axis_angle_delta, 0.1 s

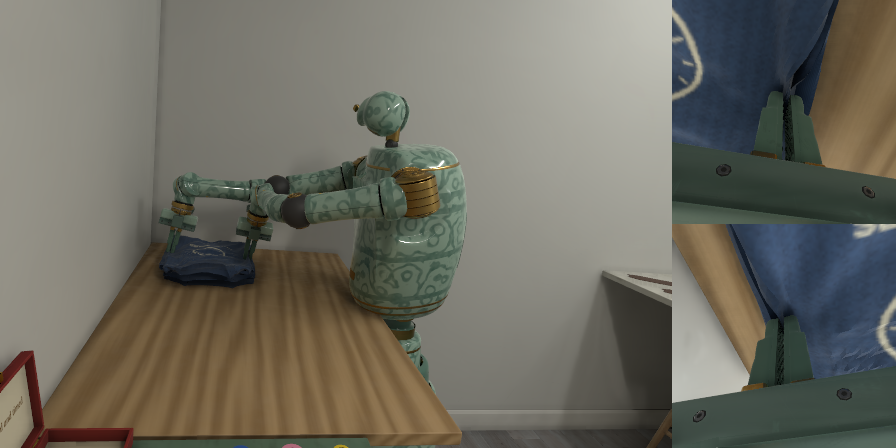R 700 -232 865, 19 10 -98, -98 2 -19, 3. L 457 -210 864, 15 -18 -97, -99 -3 -14, 5. Base. Camera 522 1441 1319, -20 -96 -19, -98 18 11

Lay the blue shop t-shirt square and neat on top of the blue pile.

right position: 0.1 0.0 -0.3; rotation: -0.69 -0.23 -0.68 0.7; gripper: 1.8
left position: 0.0 0.0 -0.4; rotation: 0.53 0.85 -0.01 0.3; gripper: 2.0
base: 0.0 0.0 0.0
